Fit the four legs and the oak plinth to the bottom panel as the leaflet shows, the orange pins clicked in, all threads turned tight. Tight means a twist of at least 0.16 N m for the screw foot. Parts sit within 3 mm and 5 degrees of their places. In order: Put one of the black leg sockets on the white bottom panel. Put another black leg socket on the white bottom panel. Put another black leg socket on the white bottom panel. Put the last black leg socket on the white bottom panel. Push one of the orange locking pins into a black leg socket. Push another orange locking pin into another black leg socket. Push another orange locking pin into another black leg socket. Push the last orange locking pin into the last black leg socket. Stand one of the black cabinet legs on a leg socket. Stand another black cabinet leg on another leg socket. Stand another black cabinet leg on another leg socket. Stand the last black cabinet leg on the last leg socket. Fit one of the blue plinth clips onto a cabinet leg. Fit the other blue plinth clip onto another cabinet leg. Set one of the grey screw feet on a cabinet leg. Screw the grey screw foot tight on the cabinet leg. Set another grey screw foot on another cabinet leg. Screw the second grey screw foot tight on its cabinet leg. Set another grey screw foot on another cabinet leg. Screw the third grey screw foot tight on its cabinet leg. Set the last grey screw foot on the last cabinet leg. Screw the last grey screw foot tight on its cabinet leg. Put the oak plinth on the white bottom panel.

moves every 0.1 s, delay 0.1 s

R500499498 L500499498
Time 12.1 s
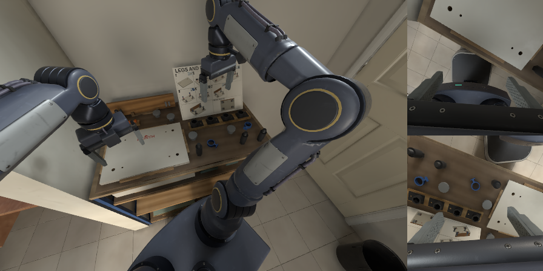C551 R509572359500600500424500435110e544534292 L433594309500600500575500566110e426534231 E459550

R500497498 L500497498
R500491499e500492500 L500492499e500492500
R500484499e500483500 L501484499e500484500
R501478498e500479500 L501478498e500479500
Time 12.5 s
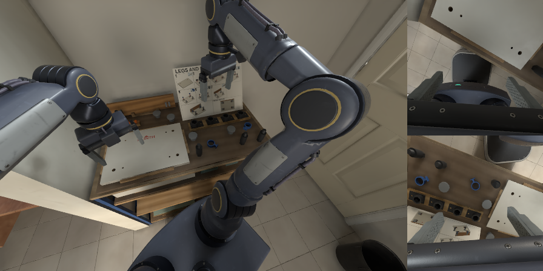C551 R509572359500600500424500435110e544535292 L433593309500600500575500566110e426535231 E459550

R501474498e500480501 L500474498e500480500
R500473498e500480502 L500474499e500480500
R500477499e500480501 L500478499e500479500
R500481499e500480500 L500481499e500480500
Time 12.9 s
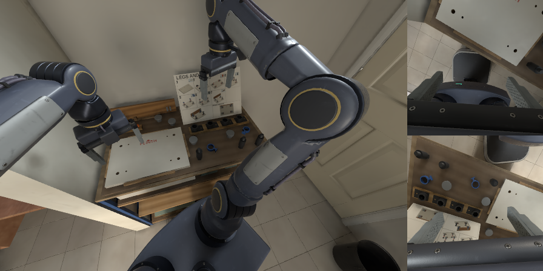C551 R509570359500600500424500435110e544535292 L433592309500600500575500566110e426535231 E459550

R500480498e500479500 L500479499e500479500
R500480498e500479499 L500479498e500479500
R500478498e500479500 L500478498e500479499
R500479498e500480500 L500480498e500480500
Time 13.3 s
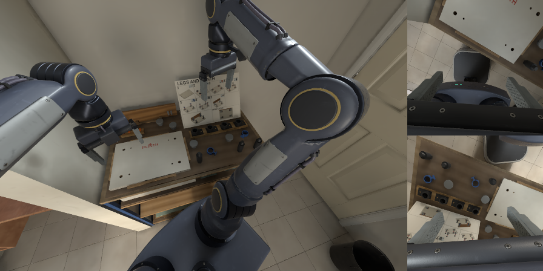C551 R509571359500600500424500435110e544535292 L433592309500600500575500566110e426535231 E459550

R500483499e500480499 L500484499e500480500
R500490499e500484498 L500490499e500484500
L501497498
hold
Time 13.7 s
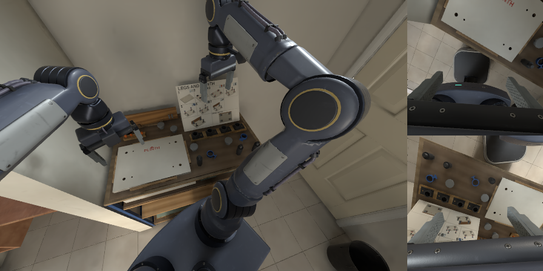C551 R509573359500600499424500435110e544534292 L433594309500600500575500566110e426534231 E459550

hold
hold
hold
B500500503
B501500512
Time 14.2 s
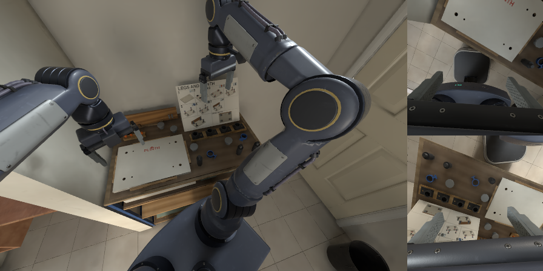C551 R509572359500600500424500435110e544534292 L433594309500600500575500566110e426534231 E459550

B503500525
B505500538
B506500549
B507499558
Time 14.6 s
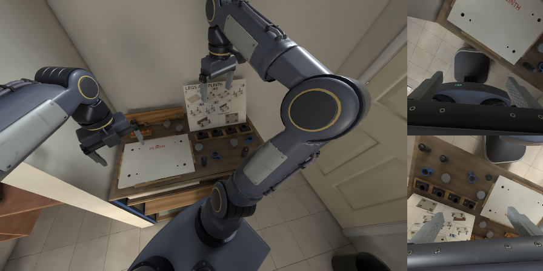C551 R509572359500600500424500435110e544534292 L433594309500600500575500566110e425534231 E459550

B508499566
B509500571
B509500574
L499499498 B509500574
